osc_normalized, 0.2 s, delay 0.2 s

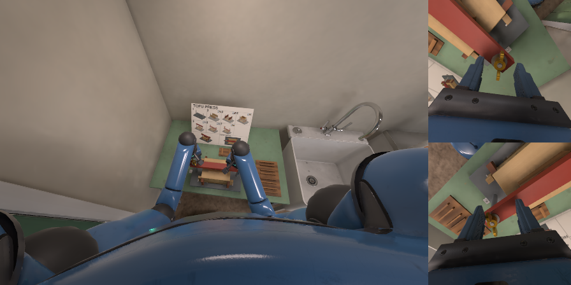R 380 -163 187, 0 0 -100, 66 75 0, 57. L 461 58 187, 0 0 -100, -33 94 0, 56. Base. Camera 98 -10 943, 53 -7 -85, -14 -99 0

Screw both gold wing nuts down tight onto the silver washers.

[0.024, -0.124, -0.001, 0.000, 0.000, 0.000, -0.20, 0.000, 0.000, 0.000, 0.000, 0.000, 0.000, -0.19, 0.000, 0.000, 0.000]
